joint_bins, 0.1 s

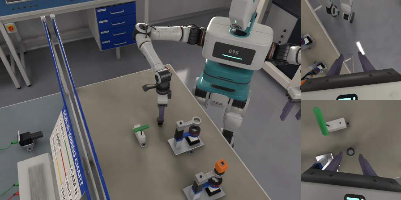R joints 111 51 -116 102 -78 79 115, 463 -270 107, -1 0 -100, -93 -37 1, 66. L joints 137 56 -115 99 -63 101 -114, 421 310 290, 0 0 -100, -44 90 0, 60. Torso joints 388. Base. Camera 1303 -6 1135, -64 -25 -73, -37 93 1

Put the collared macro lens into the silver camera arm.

125 128 127 128 125 125 128 131 128 128 128 128 128 128 128 120 128 128 128 128
